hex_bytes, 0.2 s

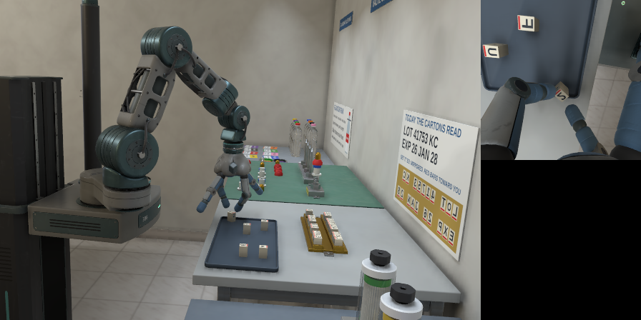R -7 381 1242, 2 100 2, -72 0 69, 26, tips 0 -23 158, 124 0 138, 0 22 158, -124 0 139. Base. Camera 437, 1 19 98, 100 -5 0

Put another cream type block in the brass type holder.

80780188F800800800D6F800800800800800800800800800800800800800800800
